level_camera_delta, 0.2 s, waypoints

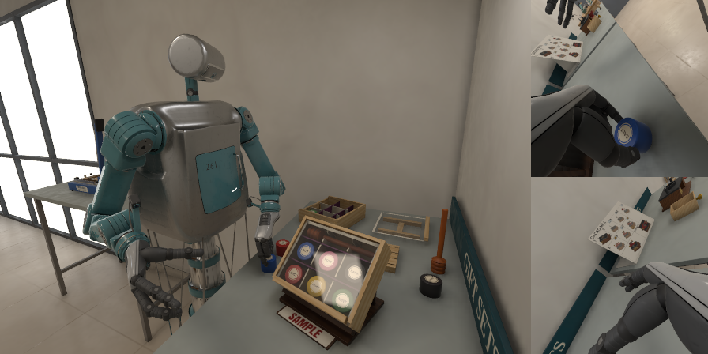R -157 291 422, 98 17 -9, -14 27 -95, 96, tips 15 -12 123, 21 106 124, 4 106 125. L -16 456 746, 13 99 0, 26 -3 96, 29, tips 15 -15 124, 15 -74 125, 6 -43 73. Base. Camera 499, -1 26 97, 100 5 0

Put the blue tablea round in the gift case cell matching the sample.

R500500500 L501488501500500500485t501493499i501508499m500500497
